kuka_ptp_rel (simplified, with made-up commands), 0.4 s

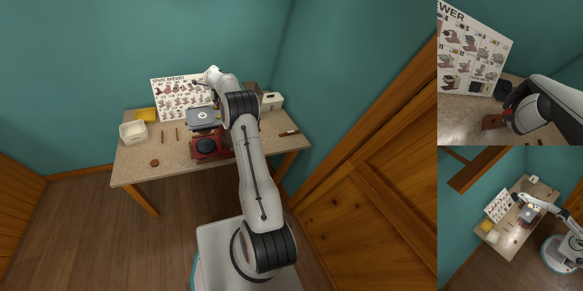R joints 2 52 58 -38 47 32, 886 -69 174, -1 0 -100, 86 -51 -1, 10, tips 22 51 177, 34 82 178, 9 82 178, -14 58 81, -31 59 74. Torso joints 515. Base. Camera 18 138 827, 62 -15 -77, -24 -97 0

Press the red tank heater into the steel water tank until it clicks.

PTP_REL {A1 -0.31, A2 -3.33, A3 -3.20, A4 -0.80, A5 7.95, A6 -3.76}
GRIP(0.0)
SET_thumb({thumb_x 0.1, thumb_y 4.1, thumb_z -1.6})
SET_index({index_x -0.8, index_y -3.1, index_z -0.9})
SET_middle({middle_x 0.0, middle_y -2.3, middle_z -1.3})
SET_ring({ring_x 0.1, ring_y 2.0, ring_z -1.5})
SET_little({little_x -0.6, little_y 0.6, little_z -1.6})
